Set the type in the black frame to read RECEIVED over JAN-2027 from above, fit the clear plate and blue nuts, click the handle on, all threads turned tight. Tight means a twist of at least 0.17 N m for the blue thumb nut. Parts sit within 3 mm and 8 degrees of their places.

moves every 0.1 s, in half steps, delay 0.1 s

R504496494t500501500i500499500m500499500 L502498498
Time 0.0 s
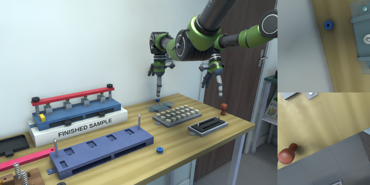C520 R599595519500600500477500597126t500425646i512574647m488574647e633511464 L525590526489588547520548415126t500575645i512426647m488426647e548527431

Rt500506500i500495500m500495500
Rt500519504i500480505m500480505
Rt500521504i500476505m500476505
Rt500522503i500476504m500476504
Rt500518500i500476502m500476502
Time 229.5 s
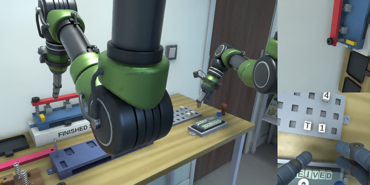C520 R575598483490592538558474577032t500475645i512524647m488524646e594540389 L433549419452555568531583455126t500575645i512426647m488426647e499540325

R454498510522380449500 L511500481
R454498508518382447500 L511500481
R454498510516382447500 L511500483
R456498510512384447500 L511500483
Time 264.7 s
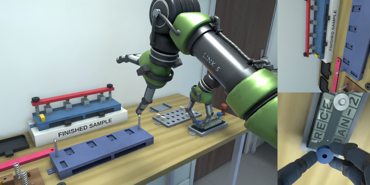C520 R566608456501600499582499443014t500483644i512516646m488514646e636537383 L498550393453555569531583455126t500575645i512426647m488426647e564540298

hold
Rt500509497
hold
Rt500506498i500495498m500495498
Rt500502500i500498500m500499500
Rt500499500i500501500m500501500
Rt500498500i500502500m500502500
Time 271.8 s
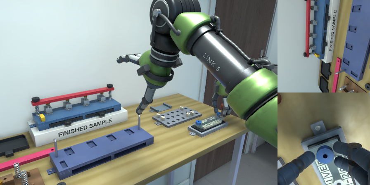C520 R596608477500600500532500405028t500477645i512522646m488522646e641538385 L498550394453555569531583455126t500575645i512426647m488426647e564540298

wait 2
R502498500500502500500t500505500i500495500m500495500
R502498500500506500500
R502498500502510500500t500505500i500495500m500495500
R500498498502514500500t500505500i500495500m500495500
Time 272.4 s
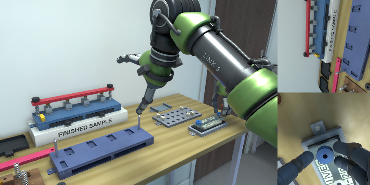C520 R596608477500600500531500405025t500478645i512520647m488520647e641538385 L498550394453555569531583455126t500575645i512426647m488426647e564540298

R500500498500524500500t500503499i500497499m500497499
R500500498500540500500t500510496i500492497m500491497
R502500498500570500500t500511496i500492497m500491497
R502500498500600500500
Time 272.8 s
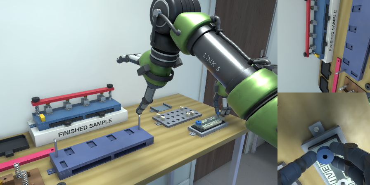C520 R596608477500600500519500402016t500483645i512516646m488516646e641538385 L498550393453555569531583455126t500575645i512426647m488426647e564540298

R502500498500622500500t500511496i500492497m500492497
R502500498502636500500
R502498498502642500500t500512495i500491497m500491497
R502498498502646498500
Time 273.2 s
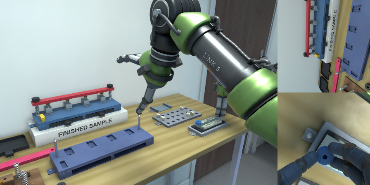C520 R596608477500600499458499409013t500484644i512514645m488515646e635536390 L498550394452555569531583455126t500575645i512426647m488426647e564540298

R502498498500646498500
R500498498500646498500
R500498498500646498500
R502498498498646498500
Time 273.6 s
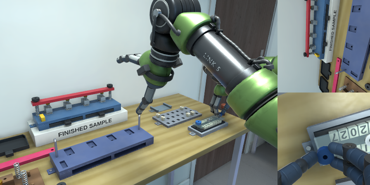C520 R596608477499600500405499469013t500484644i512514645m488515646e627529402 L498550393453555569531583455126t500575645i512426647m488426647e564540298

R502498496498646500500
R502498498498646500500
R500498498498646500500t500511496i500492497m500492497
R500498498498646500500
